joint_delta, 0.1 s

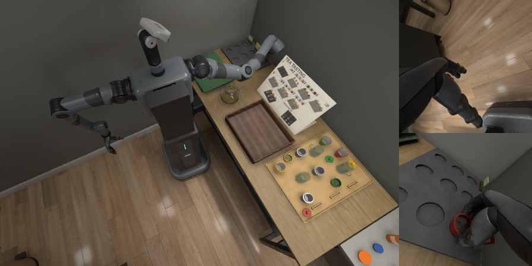R joints -18 61 44 56 84 -72 -56, 261 -797 893, -1 1 -100, 100 -5 -1, 45, tips 17 15 123, 26 76 125, 6 76 124, -13 42 57. L joints 16 95 -94 94 -94 34 -64, 96 473 683, -15 -50 -85, 44 -80 40, 96, tips 17 13 122, 29 -106 123, 6 -107 125, -18 -107 121. Torso joints 691. Base. Camera -633 27 2000, 40 -12 -91, -37 -93 -4

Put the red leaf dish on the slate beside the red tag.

R506496496492497508490485t501516498i499491498m500492498r500500500 L500500500500501500499500 B500500500
